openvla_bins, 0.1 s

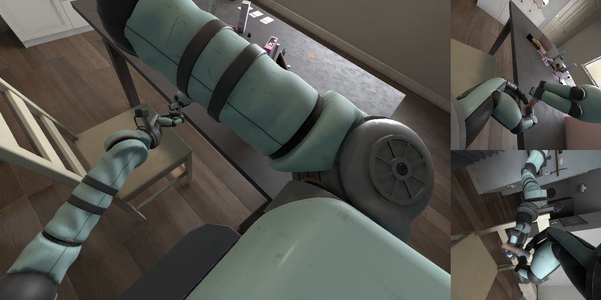R -143 -126 557, -60 20 77, -67 40 -63, 1, tips 15 29 90, 16 47 90, 6 38 53. L -129 -102 570, 83 -31 46, 55 39 -74, 1, tips 15 -27 91, 16 -46 93, 5 -36 60. Camera 541, 13 -51 -85

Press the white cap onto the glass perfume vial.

128 128 128 128 128 128 0 128 128 128 128 128 128 128 128 128 128 128 128 128 128 128 0 128 128 128 128 128 128 128 128 128
